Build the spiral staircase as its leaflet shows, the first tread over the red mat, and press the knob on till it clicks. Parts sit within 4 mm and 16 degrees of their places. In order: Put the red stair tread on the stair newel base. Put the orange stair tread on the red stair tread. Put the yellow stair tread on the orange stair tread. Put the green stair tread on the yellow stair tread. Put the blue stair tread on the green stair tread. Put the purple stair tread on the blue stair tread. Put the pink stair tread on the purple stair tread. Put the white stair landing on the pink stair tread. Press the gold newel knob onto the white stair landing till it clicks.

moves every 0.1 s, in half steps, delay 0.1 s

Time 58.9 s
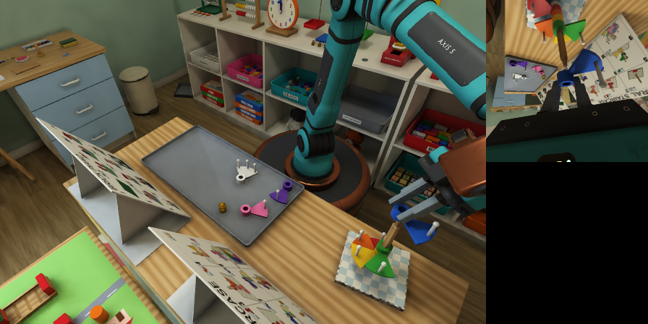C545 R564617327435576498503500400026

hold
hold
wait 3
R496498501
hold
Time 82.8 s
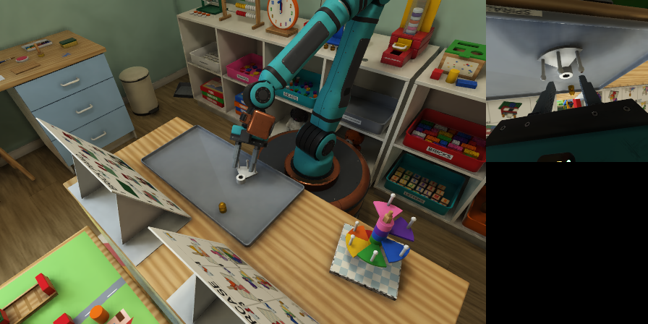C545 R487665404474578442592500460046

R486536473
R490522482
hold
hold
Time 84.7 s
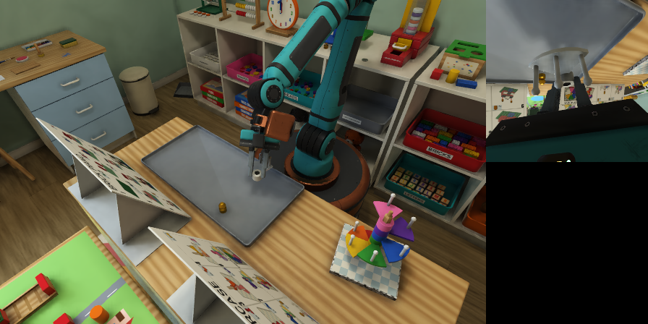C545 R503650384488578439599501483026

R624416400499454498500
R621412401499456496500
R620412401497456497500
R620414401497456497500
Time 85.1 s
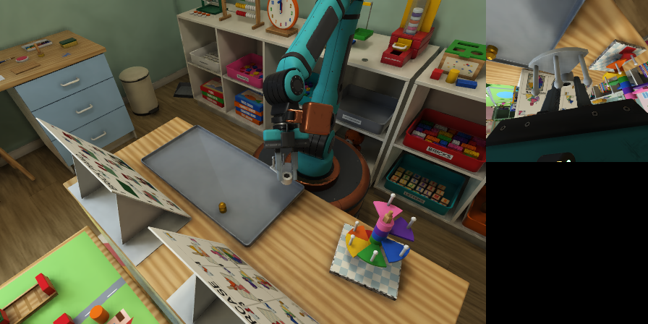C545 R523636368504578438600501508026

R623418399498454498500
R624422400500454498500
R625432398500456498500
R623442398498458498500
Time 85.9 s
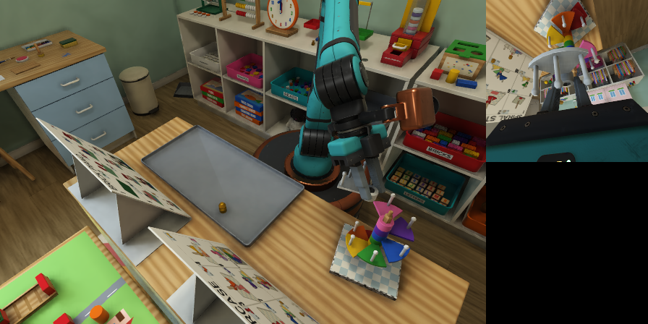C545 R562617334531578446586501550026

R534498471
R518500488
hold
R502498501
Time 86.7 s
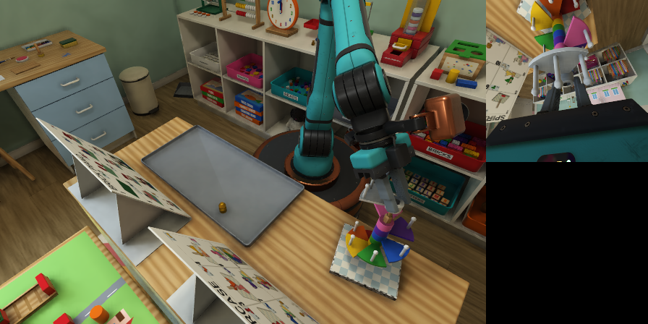C545 R566617331533578446585500552026

R502528501
R502530501
R499530502
R499530502
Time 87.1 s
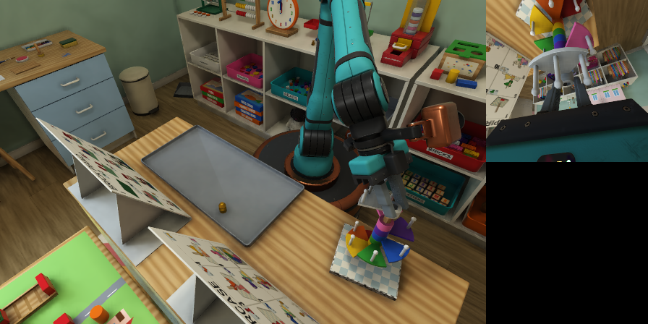C545 R566623331533578446585500552026

R499532502
R499530502
R499522502
hold
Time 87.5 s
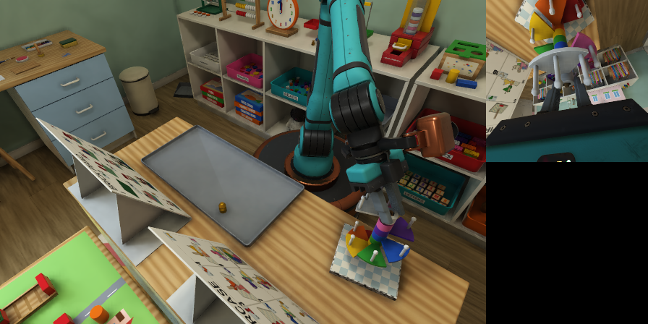C545 R566627331533578446585500552026

hold
hold
hold
R499498502500500500520
hold
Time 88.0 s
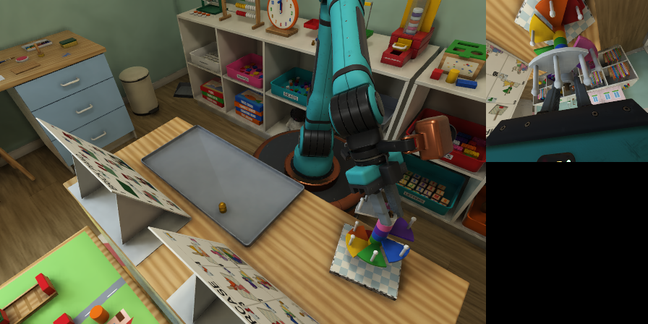C545 R566628331533578446585500552034

hold
hold
R493484509
R481460524500502500500
R453438541500510500500
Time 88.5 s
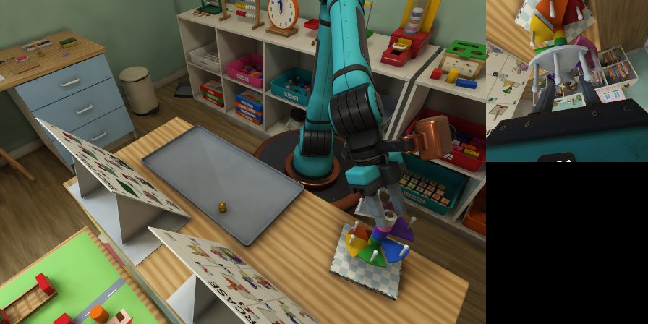C545 R565626332533578446585500552046

R420424556500522500500
R388436563500536500500
R367470565500548500500
R359512569500556500500
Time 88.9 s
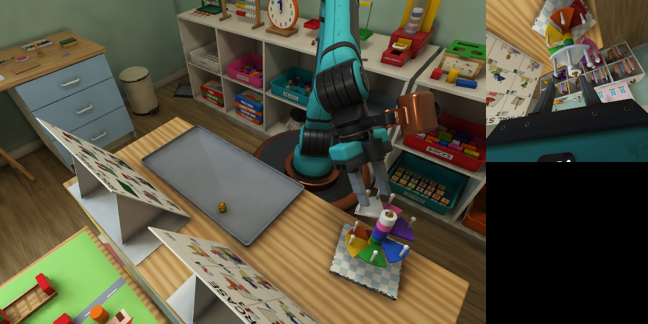C545 R550616341524578442593500537046

R360544572498560502500
R365566577498560502500
R369576579500558502500
R371584579500558502500
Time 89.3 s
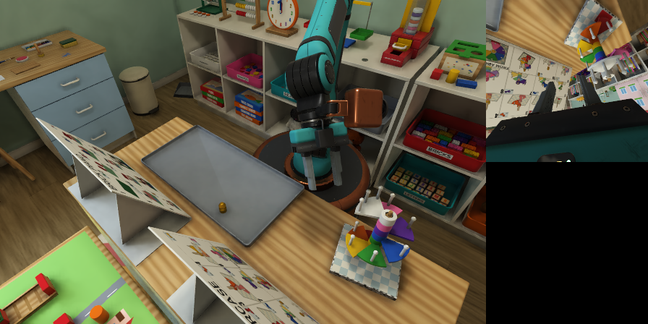C545 R530623351506577436600499509046

R374588579500558502500
R375590580501558502500
R375592582501558502500
R374590580501558502500
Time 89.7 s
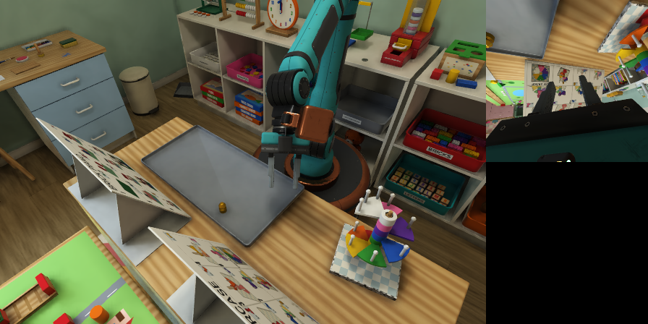C545 R509638364486577438597499477046

R372586578499556503500
R378578570499554503500
R389566559500548503500
R407554541500538503500
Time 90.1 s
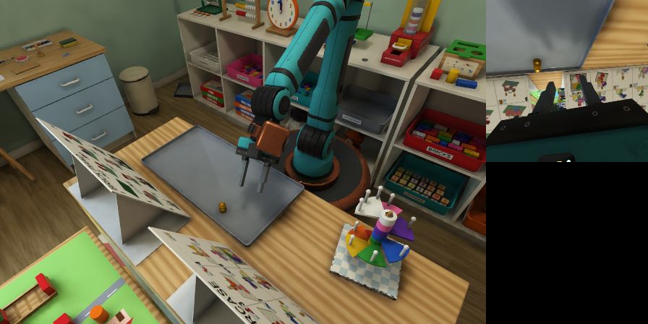C545 R489651376468577445586499449046

R430544522500526503500
R454532508502516501500
hold
hold
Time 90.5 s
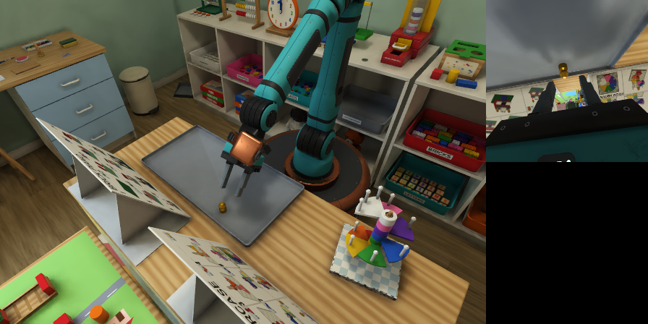C545 R477659379460577450577499437046

hold
hold
R493514493
R486530482
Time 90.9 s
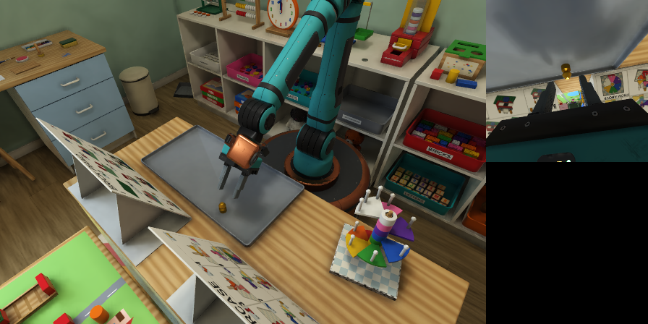C545 R477659379459577451577500436046

R477542474
R475544470
R477540474
R481532479
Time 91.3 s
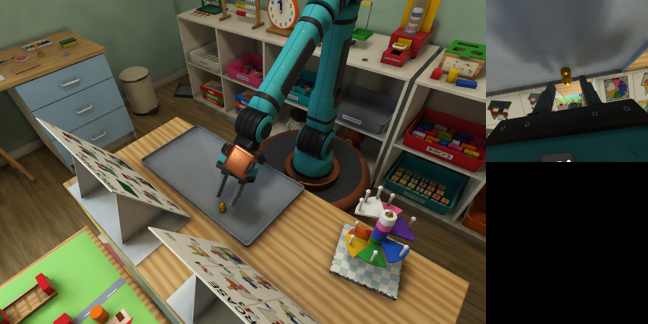C545 R473666375459577451577500436046

R488520486
hold
hold
R502498501
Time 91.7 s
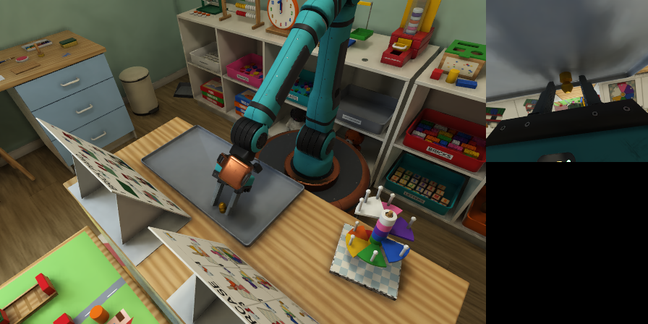C545 R471670372459577451577500436046

hold
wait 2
R500498503499500502460
R500498503499500502460
R502498501500500500466
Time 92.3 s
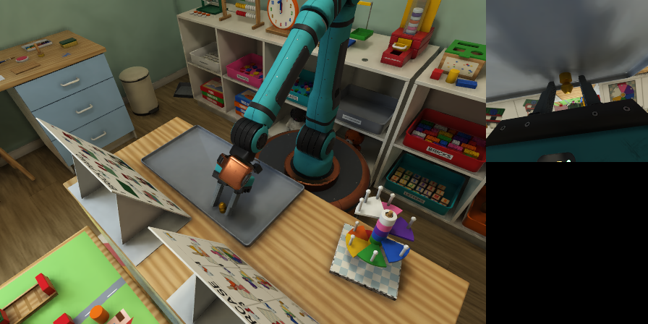C545 R471670372459577450577500436021

R502496501500500500500
hold
hold
hold
hold
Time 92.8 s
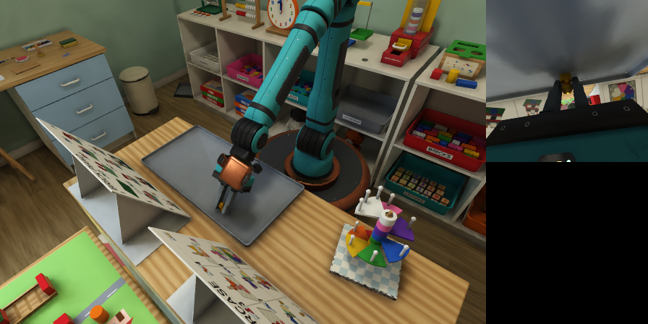C545 R471670372459577451577500436021

R512470496500496500500
R530440489500490500500
R565414475500480500500
R599406463500470500500
R625404450500464500500
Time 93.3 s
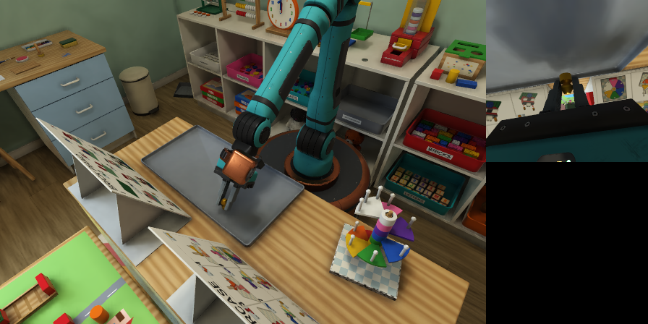C545 R479659369463577448582501443021

R638406443498464499500
R642408440499468499500
R639404442499472499500
R636402442499476499500
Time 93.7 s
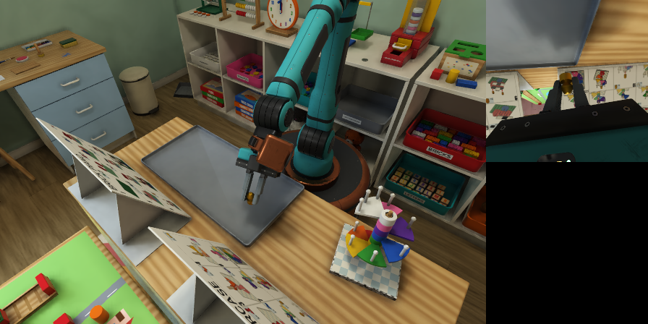C545 R499646360472577442590501457021

R633396441499480498500
R631396440499482498500
R632398439499482498500
R635402438499480498500
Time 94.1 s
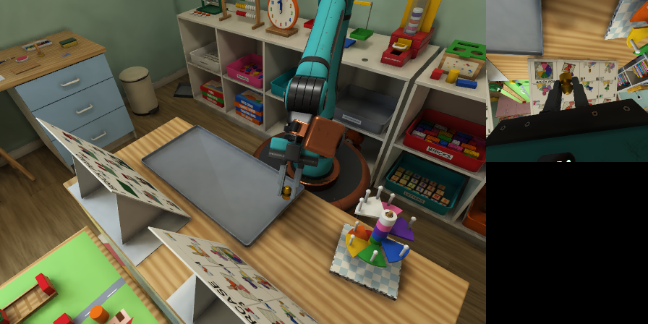C545 R520629351479577439595501468021

R639412438499478498500
R646434435499470498500
R648460435499462498500
R638488441499462498500
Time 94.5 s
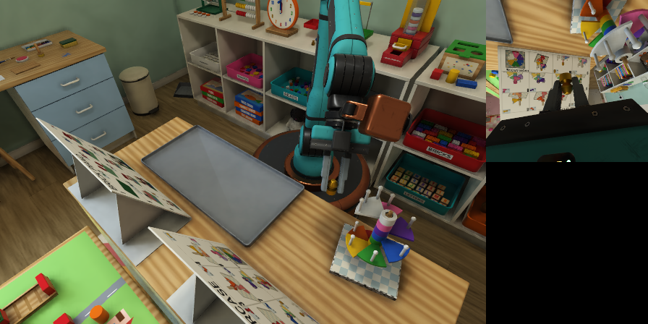C545 R543616340487577437598501481021

R620506449499468498500
R594514461499478498500
R568514471
R539508485499494498500
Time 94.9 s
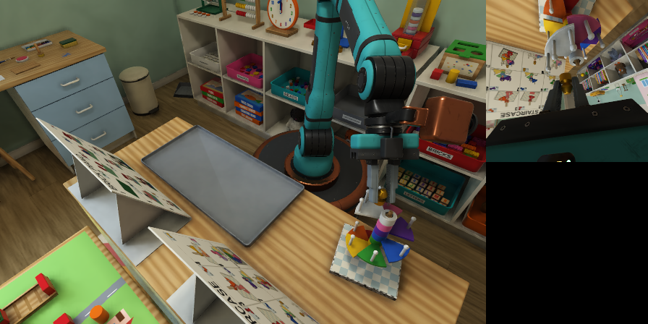C545 R562617332497577436600501497021

hold
R506500498
hold
hold
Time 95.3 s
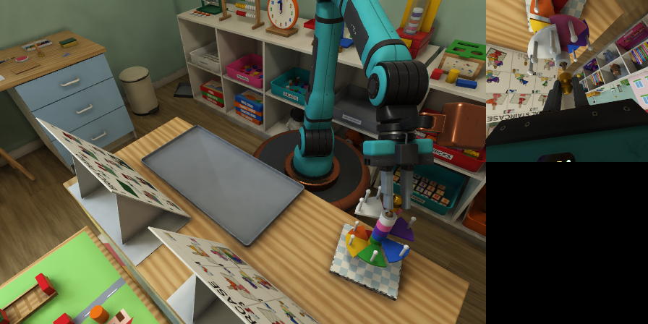C545 R565617330499577436600500499021

hold
R501504502
R499510502
R499516502
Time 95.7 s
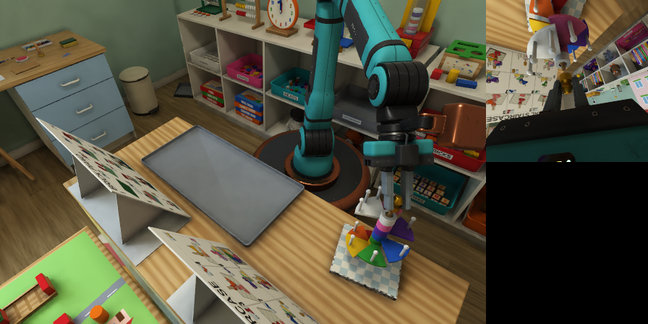C545 R565619330499576436600500499021

R499518502
R501518502
R501518502
R501518502
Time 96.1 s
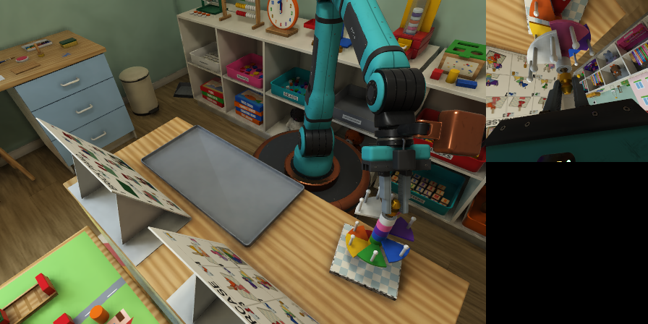C545 R565622330499577436600500499021

R501518502
R501516502
R501516502
R501518502
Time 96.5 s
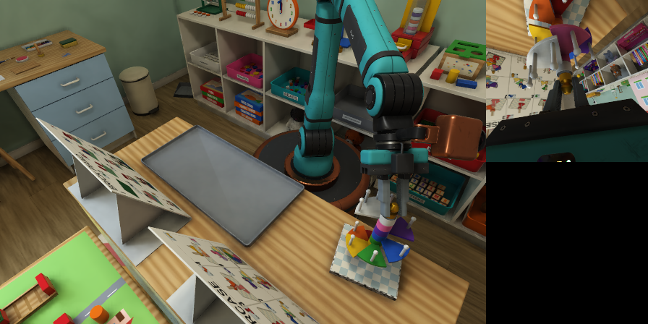C545 R565623330499576435600500499021

hold
R500516500
hold
hold
R500504500
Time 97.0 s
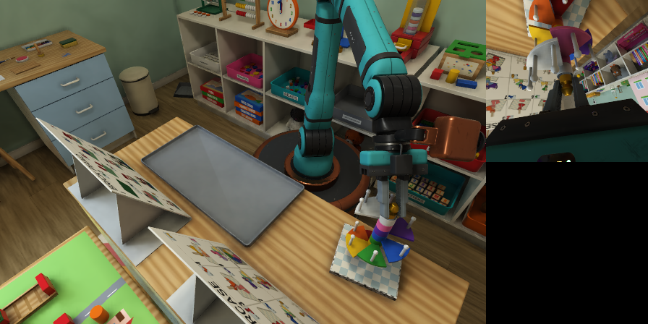C545 R565624330499576435600500499021

R500496500
R500494500
hold
hold
hold
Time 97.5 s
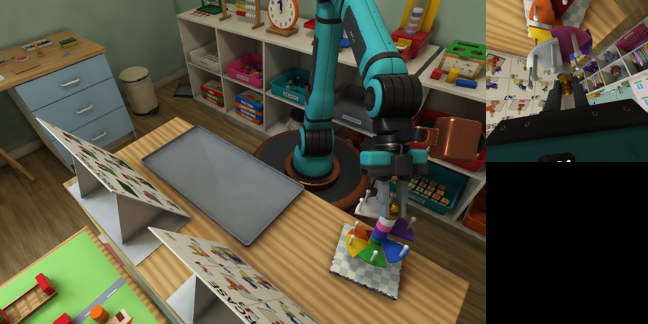C545 R565624330499577436600500499021

R501494502500500500525
hold
hold
hold
R499486513
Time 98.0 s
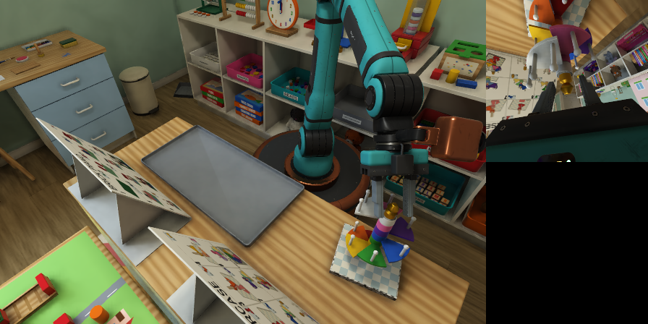C545 R565624330499577436600500499046

R500464529
R499432548
R501402562500502500500
R500390566
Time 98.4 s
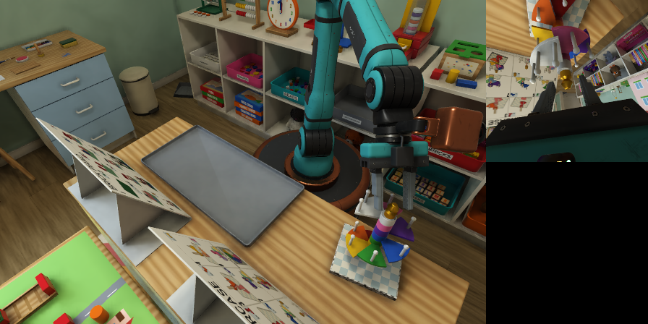C545 R565615336499577436600500499046

R501392560500500500500
R499408548
R500430535
R501454525
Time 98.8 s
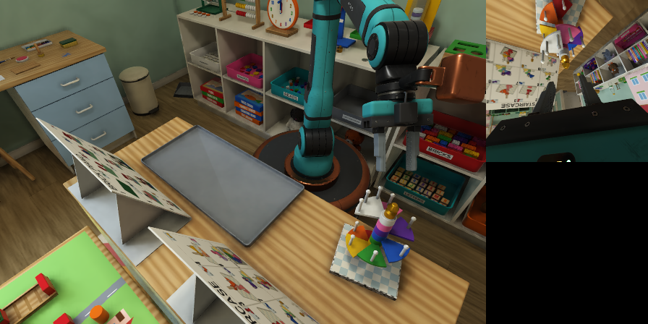C545 R565599345499577436600500499046

R500476515
hold
R501494504
hold
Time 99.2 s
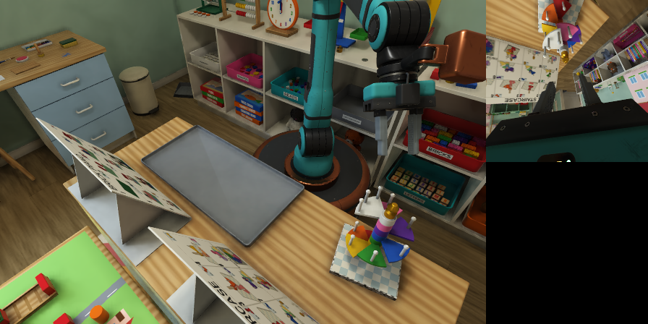C545 R565597346499577436600500499046

hold
hold
hold
hold
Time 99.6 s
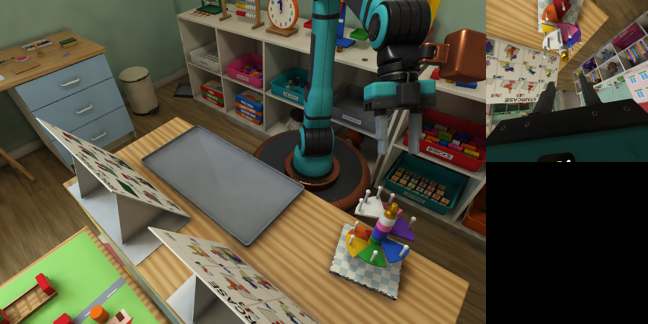C545 R565596346499577436600500499046

hold
hold
hold
hold
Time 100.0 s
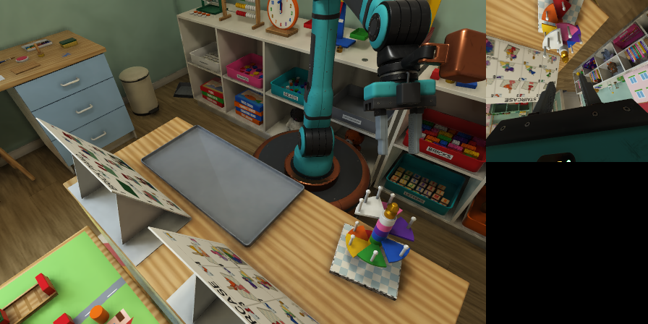C545 R565596346499577436600500499046

done
